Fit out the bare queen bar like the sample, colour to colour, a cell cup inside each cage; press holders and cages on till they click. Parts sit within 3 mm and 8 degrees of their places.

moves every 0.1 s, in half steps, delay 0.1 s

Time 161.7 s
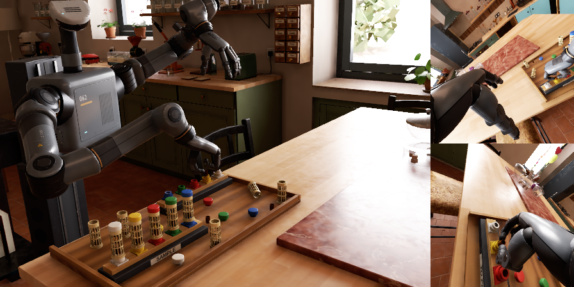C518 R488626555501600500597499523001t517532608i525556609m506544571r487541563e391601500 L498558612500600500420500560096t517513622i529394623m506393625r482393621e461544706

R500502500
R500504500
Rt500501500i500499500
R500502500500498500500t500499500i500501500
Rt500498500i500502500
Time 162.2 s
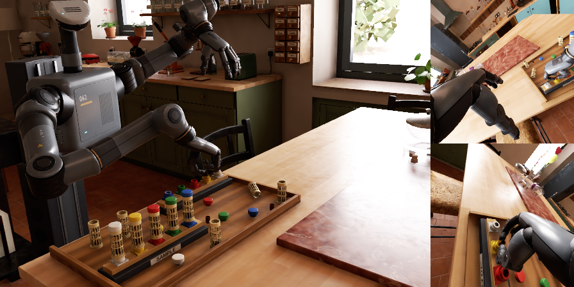C518 R488626555501600500597499523001t517532608i525557609m506544571r487541563e391601500 L498558612500600500420500560096t517513622i529394623m506393625r482393621e461544706

Rt500497500i500502500
Rt500497500i500503500
R499498497500502500500t500496500i500506500m500500501r500500501
R498488481500514500500t500498500m500500502r500500502
R498480462500528500500m500500503r500500503
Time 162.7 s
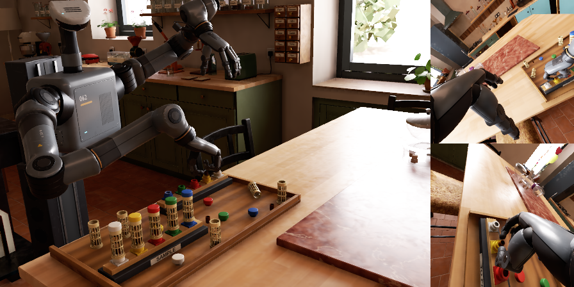C518 R487626554500600500598499522008t517528608i525562609m506544572r487541564e391601500 L498558612500600500420500560096t517513622i529394623m506393625r482393621e461544706

R500482440500534500500t500501500
R501490423500534500500
R501498414499534502500m500500501
R501500414499534502500
R500502416500532500500
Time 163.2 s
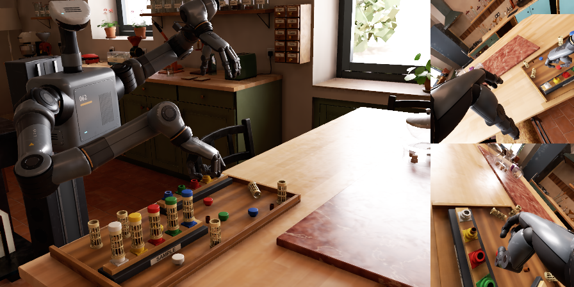C518 R488623536500600500600500491009t517529608i526564609m506544574r487541566e386599498 L498558612500600500420500560096t517513622i529394623m506393625r482393621e461544706

R500504416500532500500
R502506417498532499500
R501508419498532499500
R499512422499532502500
R499512431499534502500e497494496
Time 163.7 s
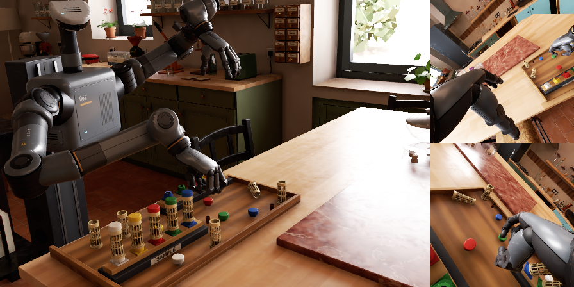C518 R488624513500600500592500461009t517529608i526564609m506544575r487541566e381598496 L498558612500600500420500560096t517513622i529394623m506393625r482393621e461544706

R502516450498534499500
R501516470498530499500
R500510487500518500500
R500502496
hold
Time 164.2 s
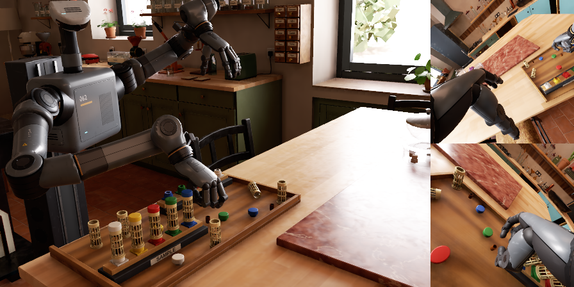C518 R488628503500600500580500440009t517529608i526564609m506544575r487541566e381599496 L498558612500600500420500560096t517513622i529394623m506393625r482393621e461544706

hold
R500512500
R500522500
R500528500
R498528499
R497526501
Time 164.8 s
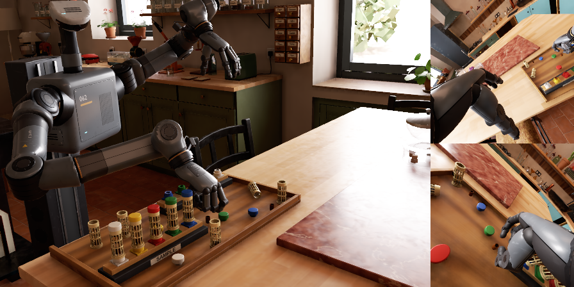C518 R488632503500600500580500440009t517529608i526564609m506544575r487541566e381600496 L498558612500600500420500560096t517513622i529394623m506393625r482393621e461544706

R499520502
R500516500
R500512500t501502500i500497500
R500508500t500504500i499495500
R500504500i499495500
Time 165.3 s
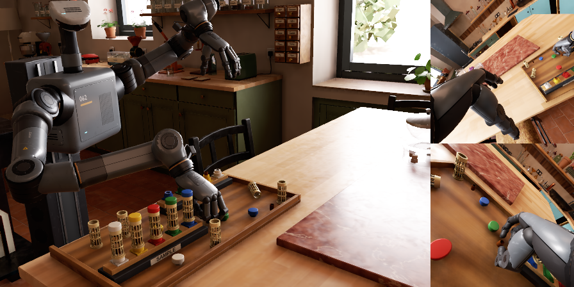C518 R488637503500600500580500440008t517529608i525564609m506544575r487541566e380602497 L498558612500600500420500560096t517513622i529394623m506393625r482393621e461544706

R500502500t500503500i500495500
Rt500502500i499495500
Rt500502500i499495500
Rt500499499i500499499
Rm500500498r500500499
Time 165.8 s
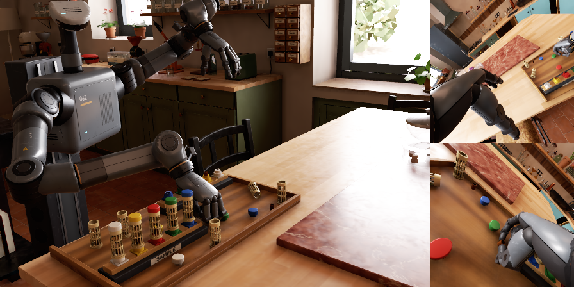C518 R488638503500600500580500440001t517533608i525556610m506544575r487541566e380603497 L498558612500600500420500560096t517513622i529394623m506393625r482393621e461544706

Rt501500499m500500497r500500498
Rt501503499i500497499
Rm500500498r500500498
R499496502
R496482514500488500500t500502500
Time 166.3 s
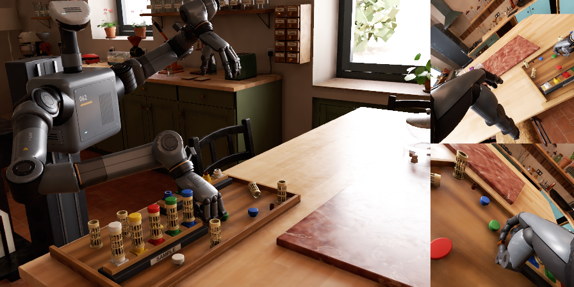C518 R488638503500600500580500440001t517532607i525556609m506544572r487541564e380603497 L498558612500600500420500560096t517513622i529394623m506393625r482393621e461544706

R493466530500476500500
R489458552500470500500
R484458570500468500500
R484462581500468500500e499486493
R482468584500470500500e503488495
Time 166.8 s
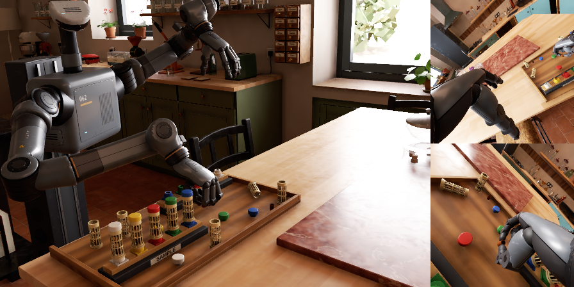C518 R485629513500600500591499458001t517532608i525556609m506544571r487541563e378600496 L498558612500600500420500560096t517513622i529394623m506393625r482393621e461544706

R482474584502470501500
R482476584502470501500
R483482583500470500500
R485490575500470500500
R487498556502468501500
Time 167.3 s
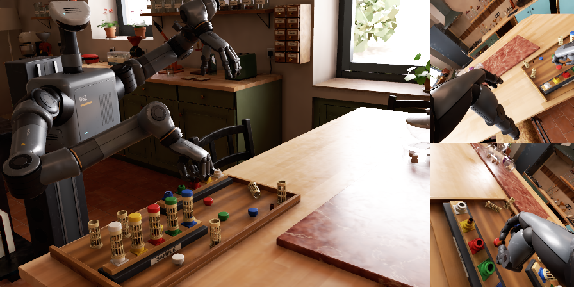C518 R481622536501600500599499486001t517532608i525556609m506544571r487541563e380599495 L498558612500600500420500560096t517513622i529394623m506393625r482393621e461544706

R492506536502470501500
R496506518500482500500
hold
hold
hold
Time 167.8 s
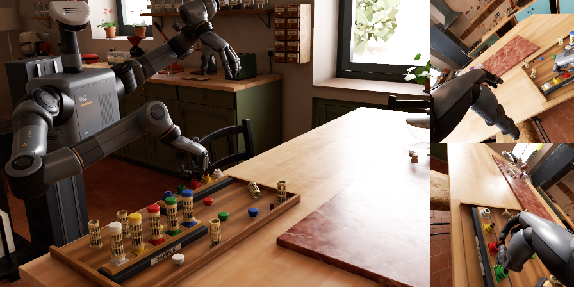C518 R479623545500600500600500506001t517532608i525556609m506544571r487541563e381599496 L498558612500600500420500560096t517513622i529394623m506393625r482393621e461544706

R501504498
R502510496
R502510496
R501506498
R498506499
R497506501
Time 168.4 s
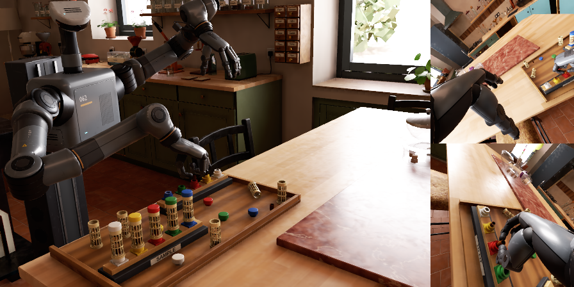C518 R479625545500600500600500505001t517532608i525556609m506544571r487541563e380600496 L498558612500600500420500560096t517513622i529394623m506393625r482393621e461544706

R499504502
R500504500
hold
hold
hold
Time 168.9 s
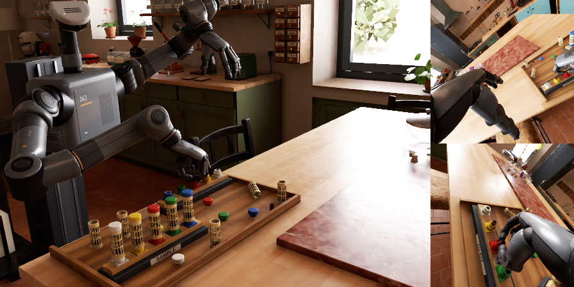C518 R479626545500600500600500505001t517532608i525556609m506544571r487541563e380600496 L498558612500600500420500560096t517513622i529394623m506393625r482393621e461544706

R500502500
R500504500t501501500i500499500
R500504500t500501500
R500502500500498500500t500499500i500501500
Rt500498500
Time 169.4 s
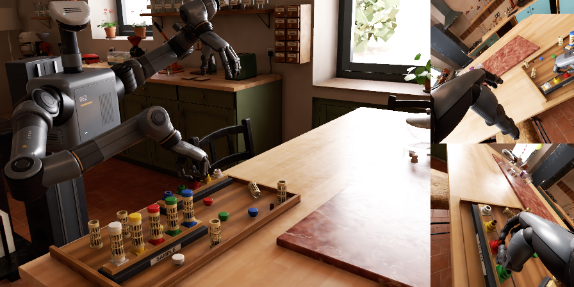C518 R479626545500600500600500505001t517532608i525556609m506544571r487541563e380600496 L498558612500600500420500560096t517513622i529394623m506393625r482393621e461544706

Rt500497500i500502500
Rt500497500i500503500
R496496498500498500500t500494501i501508500m500500501r500500501
R485478489500486500500i501509500m500500502r500500502
R472458476502476501500t500499500i500505500m500500503
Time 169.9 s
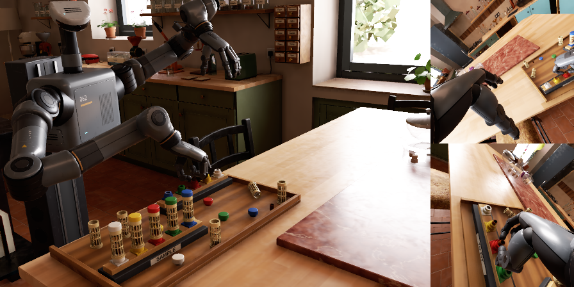C518 R478626544500600500600500508009t517527608i525562609m506544572r487541564e378599495 L498558612500600500420500560096t517513622i529394623m506393625r482393621e461545706

R447460453502470501500i500501500r500500502
R424474435501468498500t500502500i500499500
R414488428501468498500t500501500m500500501
R413498428500468500500
R414506428499466502500
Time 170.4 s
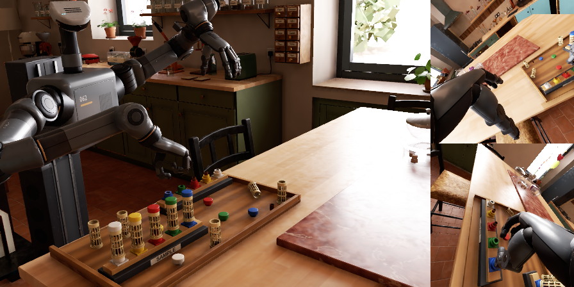C518 R461619529501600500593499536010t517528608i526565609m506544575r487541566e351583491 L498558611500600500420500560096t517513622i529394623m506393625r482393621e461545706

R414512428499466502500e411474520
R414516428501468503500e424516526
R413520426501468503500
R420524431499468502500
R428526437499466502500
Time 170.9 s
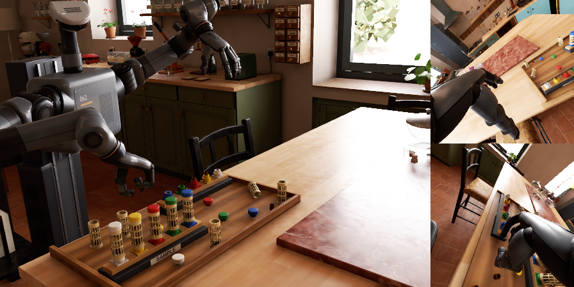C518 R438622511501600500578499563009t517528608i526564609m506544575r487541566e332586498 L498558612500600500420500560096t517513622i529394623m506393625r482393621e461544706

R446526455501466503500
R465524470501470503500
R483516485499482502500
hold
R498502499499498502500
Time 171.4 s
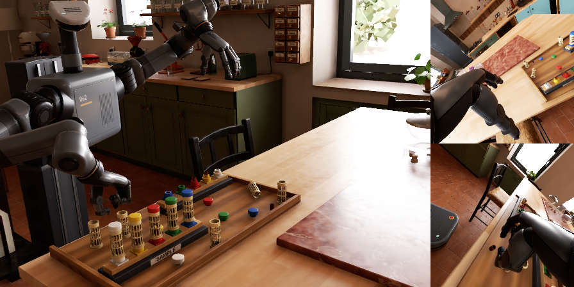C518 R428628502501600501561499580009t517528608i526564609m506544575r487541566e330590499 L498558612500600500420500560096t517513622i529394623m506393625r482393621e461544706

hold
hold
R502518501
R502538501
R502542501
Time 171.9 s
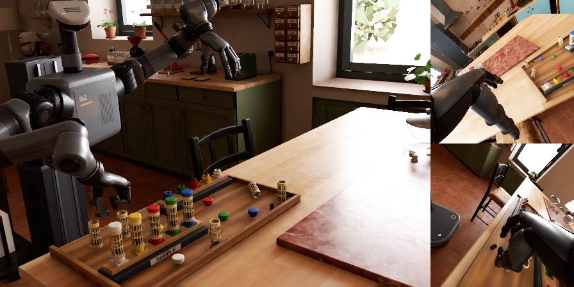C518 R428629502500600500560500580009t517528608i526564609m506544575r487541566e330590499 L498558612500600500420500560096t517513622i529394623m506393625r482393621e461544706

R500536500t501502500i500497500e499502502
R500526500t500504500i499495500
R499514502
Rt500503500i500495500
R500500500i499495500
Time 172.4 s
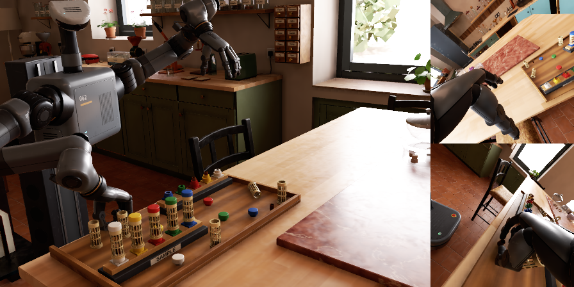C518 R428638502500600500560500580004t517531608i525560609m506544575r487541566e330591500 L498558612500600500420500560096t517513622i529394623m506393625r482393621e461544706

Rt500502500i499495500
Rt500500499
Ri500499499m500500499
Rm500500498r500500498
Rt501503499i500498499m500500497
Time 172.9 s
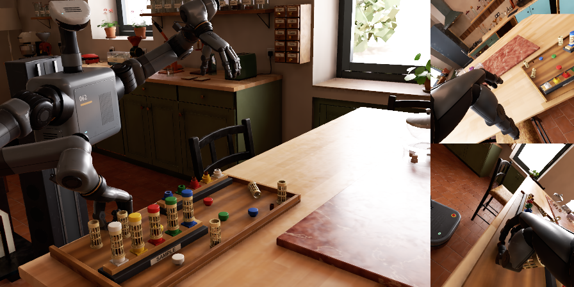C518 R428638502500600500560500580002t517531608i525556610m506544575r487541566e330591500 L498558612500600500420500560096t517513622i529394623m506393625r482393621e461544706

Rr500500498
R502498501m500500498
R508480506t500502500r500500499
R519462516
R537454529
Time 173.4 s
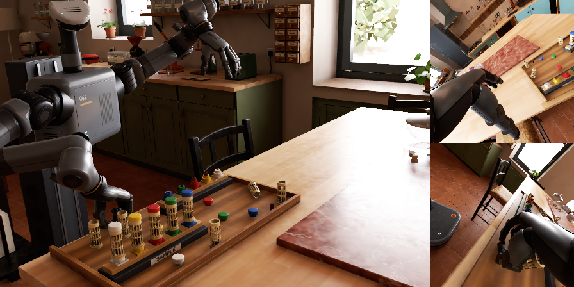C518 R429635503500600500560500580001t517532608i525556609m506544571r487541564e332590499 L498558612500600500420500560096t517513622i529394623m506393625r482393621e461544706

R556454540
R566460547
R568468548
R569474550
R571478551
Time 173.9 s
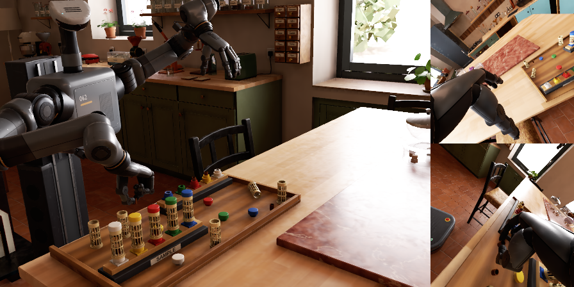C518 R443625513500600500560500580001t517532608i525556609m506544571r487541563e344587493 L498558612500600500420500560096t517513622i529394623m506393625r482393621e461544706

R567486550
R561492544
R547502536
R531510524
R515508511
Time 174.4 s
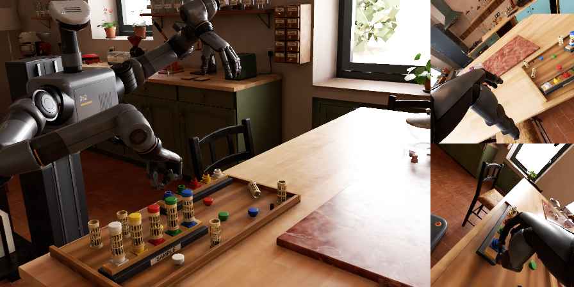C518 R460622525499600500560500580001t517532608i525556609m506544571r487541563e362591491 L499558612500600500420500560096t517513622i529394623m506393625r482393621e461544706

hold
hold
hold
R500504500
R499510502
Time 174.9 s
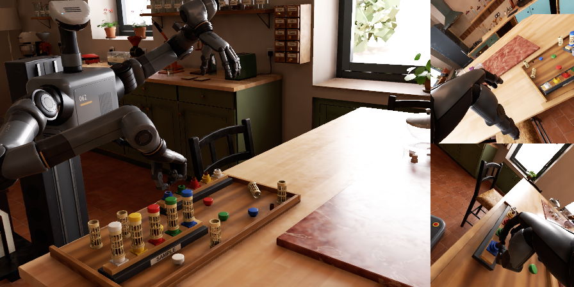C518 R462623526500600500560500580001t517532608i525556609m506544571r487541563e364592492 L498558612500600500420500560096t517513622i529394623m506393625r482393621e461544706

R499510502
R500506500
R500504500
R500504500
R500504500
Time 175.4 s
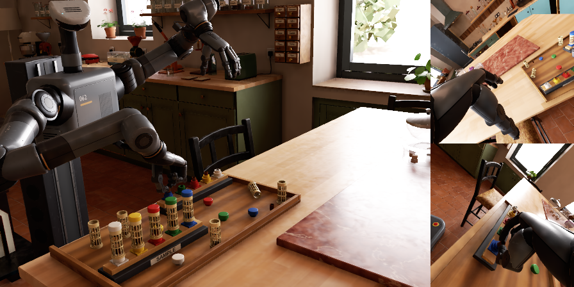C518 R462625526500600500560500580001t517532608i525556609m506544571r487541563e364593492 L498558612500600500420500560096t517513622i529394623m506393625r482393621e461544706

R498504499
hold
R500500500
hold
hold
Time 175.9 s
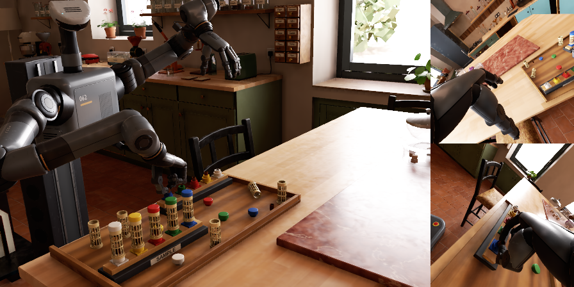C518 R462626526500600500560500580001t517532608i525556609m506544571r487541563e363593492 L498558612500600500420500560096t517513622i529394623m506393625r482393621e461544706

R500502500
R500506500t501501500
R500504500500498500500t500501500i500499500
Rt500499500i500501500
Rt500498500i500502500
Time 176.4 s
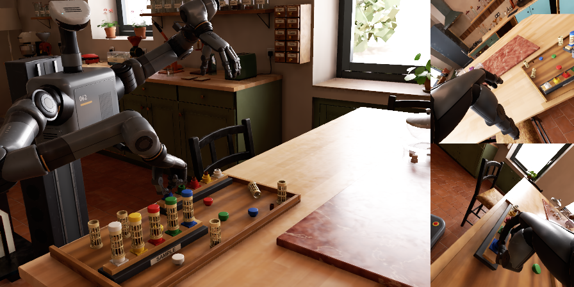C518 R462626526500600500560500580001t517532608i525556610m506544571r487541563e364593492 L498558612500600500420500560096t517513622i529394623m506393625r482393621e461544706

Rt500497500i500502500
Rt500497500i500503500
R498498499t500494501i501507500m500500501r500500501
R500480500t500497500m500500502r500500502
R500462500500502500500t501500500m500500503
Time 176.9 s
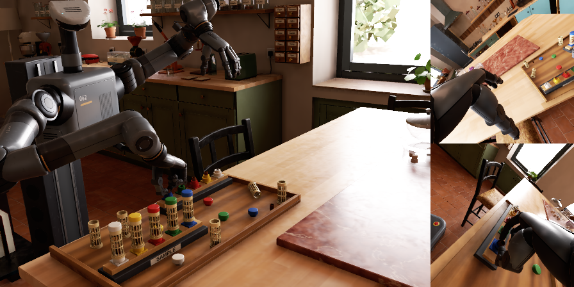C518 R462626526500600500559500580007t517528608i525560610m506544571r487541564e364593492 L498558612500600500420500560096t517513622i529394623m506393625r482393621e461544706

R500460500i500501499r500500502
R499470502m500500502
R499484502t500501500
hold
hold
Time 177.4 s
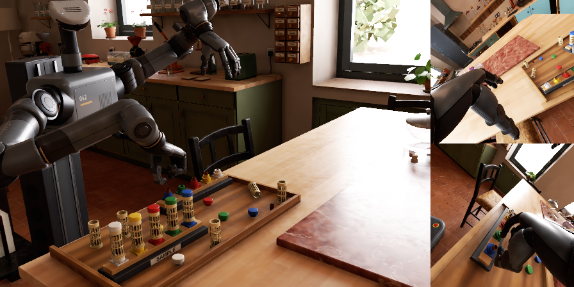C518 R462618526500600500560500580009t518528608i526564609m506544575r487541566e364591491 L498558612500600500420500560096t517513622i529394623m506393625r482393621e461544706

Ri500501501
Rt499497504i500505506m500500504
Rt499486512i501517515m500504522
Rt500473515i503532515m500527542
Rt500466510i503532508m500552544
Rt501472502i502524499m500556526
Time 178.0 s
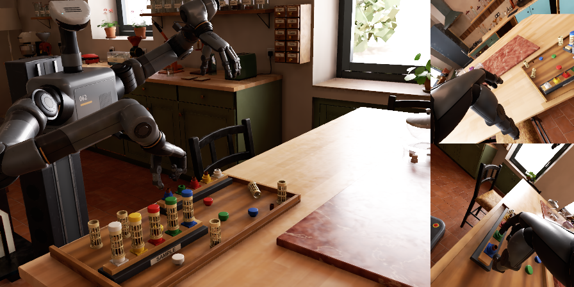C518 R462618526500600500560500580047t517510622i527590626m506556609r487541566e365591491 L498558612500600500420500560096t517513622i529394623m506393625r482393621e461544706

Ri501511498m500536507
Rm500518500
Rt500497500
Rm500504500
R512498499500508500500t500513502i499491502m500493500
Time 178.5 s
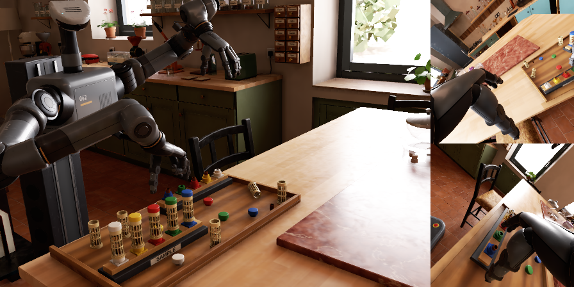C518 R462618526500600500560500580096t517487622i529606623m506606625r487541566e365591491 L498558612500600500420500560096t517513622i529394623m506393625r482393621e461544706

R538494500500522500500t500519502i499485502m500489500
R565492502500532500500i499485501m500489500
R589490504500536500500t499512500i499490500m500489500
R602488504500538500500t499512500i499491500m500489500
R607486504500538500500t500515500i499490500m500488500
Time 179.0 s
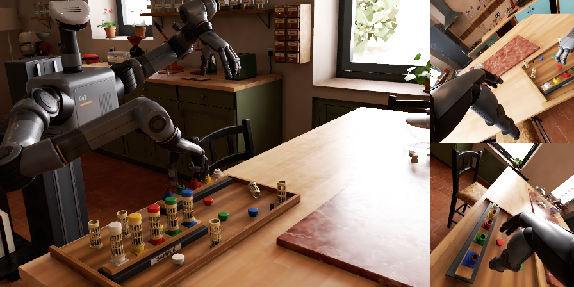C518 R477617527500600500578500563066t517507624i527589625m506592625r487541566e374592492 L498558612500600500420500560096t517513622i529394623m506393625r482393621e461544706

R605486503498538499500t500513500i499490500m500488500
R604488505499538497500t500504500i499490500m500488500
R607488504499538497500t500502500i500495500m500489500
R607490504499538497500t500502500i499494500m500494500
R607490504498538499500t500501499i500497499m500499499
